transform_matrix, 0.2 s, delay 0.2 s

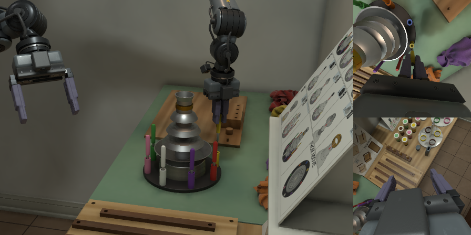R 371 -335 1197, 56 -32 -77, -50 -87 0, 94. L 491 218 1015, 0 0 -100, 64 77 0, 12. Camera 1033 -952 1561, -47 79 -39, 86 52 2
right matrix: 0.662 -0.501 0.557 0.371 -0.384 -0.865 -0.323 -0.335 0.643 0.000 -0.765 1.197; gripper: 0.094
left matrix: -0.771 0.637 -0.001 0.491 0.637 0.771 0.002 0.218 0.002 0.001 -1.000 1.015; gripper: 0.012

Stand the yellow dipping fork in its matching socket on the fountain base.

right matrix: 0.662 -0.501 0.557 0.371 -0.384 -0.865 -0.323 -0.336 0.643 0.000 -0.765 1.197
left matrix: -0.770 0.638 -0.001 0.491 0.638 0.770 0.002 0.217 0.002 0.001 -1.000 1.005; gripper: 0.000
